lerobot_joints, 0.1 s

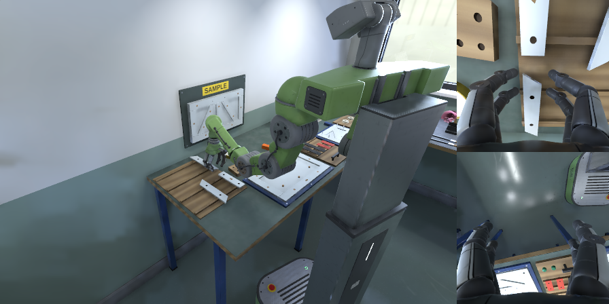R joints 80 -19 90 43 118 151 -53, 150 -601 129, 0 0 -100, 0 100 0, 126, tips 18 -74 147, 18 74 147, -18 74 147, -18 -74 147. L joints 6 19 28 64 123 144 43, 579 246 48, 0 0 -100, -28 96 0, 49, tips 18 32 146, 18 -32 147, -18 -32 146, -18 32 147. Torso joints 685. Base. Camera -451 717 809, 76 -41 -51, -47 -88 0
{"right_j1.pos": 80.4, "right_j2.pos": -19.2, "right_j3.pos": 90.1, "right_j4.pos": 42.9, "right_j5.pos": 117.6, "right_j6.pos": 150.7, "right_j7.pos": -52.8, "right_grip.pos": 100, "right_thumb_x.pos": 18.4, "right_thumb_y.pos": -73.8, "right_thumb_z.pos": 146.7, "right_index_x.pos": 18.4, "right_index_y.pos": 73.7, "right_index_z.pos": 146.7, "right_middle_x.pos": -18.4, "right_middle_y.pos": 73.7, "right_middle_z.pos": 146.7, "right_ring_x.pos": -18.4, "right_ring_y.pos": -73.7, "right_ring_z.pos": 146.7, "left_j1.pos": 5.6, "left_j2.pos": 18.8, "left_j3.pos": 28.1, "left_j4.pos": 64.3, "left_j5.pos": 122.5, "left_j6.pos": 144.4, "left_j7.pos": 43.2, "left_grip.pos": 39, "left_thumb_x.pos": 18.1, "left_thumb_y.pos": 32.4, "left_thumb_z.pos": 146.1, "left_index_x.pos": 18.4, "left_index_y.pos": -32.2, "left_index_z.pos": 146.6, "left_middle_x.pos": -18.4, "left_middle_y.pos": -32.3, "left_middle_z.pos": 146.4, "left_ring_x.pos": -18.4, "left_ring_y.pos": 32.2, "left_ring_z.pos": 146.7, "t1.pos": 684.7, "forward.pos": 0.0, "left.pos": 0.0, "turn_left.pos": 0.0}

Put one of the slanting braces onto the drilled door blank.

{"right_j1.pos": 80.4, "right_j2.pos": -19.2, "right_j3.pos": 90.1, "right_j4.pos": 42.9, "right_j5.pos": 117.6, "right_j6.pos": 150.7, "right_j7.pos": -52.8, "right_grip.pos": 100, "right_thumb_x.pos": 18.4, "right_thumb_y.pos": -73.8, "right_thumb_z.pos": 146.7, "right_index_x.pos": 18.4, "right_index_y.pos": 73.6, "right_index_z.pos": 146.7, "right_middle_x.pos": -18.4, "right_middle_y.pos": 73.6, "right_middle_z.pos": 146.7, "right_ring_x.pos": -18.4, "right_ring_y.pos": -73.6, "right_ring_z.pos": 146.7, "left_j1.pos": 5.6, "left_j2.pos": 19.2, "left_j3.pos": 28.8, "left_j4.pos": 63.6, "left_j5.pos": 121.8, "left_j6.pos": 145.3, "left_j7.pos": 42.5, "left_grip.pos": 39, "left_thumb_x.pos": 18.1, "left_thumb_y.pos": 33.0, "left_thumb_z.pos": 146.2, "left_index_x.pos": 18.4, "left_index_y.pos": -32.1, "left_index_z.pos": 146.7, "left_middle_x.pos": -18.4, "left_middle_y.pos": -33.0, "left_middle_z.pos": 146.2, "left_ring_x.pos": -18.4, "left_ring_y.pos": 33.0, "left_ring_z.pos": 146.7, "t1.pos": 684.8, "forward.pos": 0.0, "left.pos": 0.1, "turn_left.pos": 0.0}
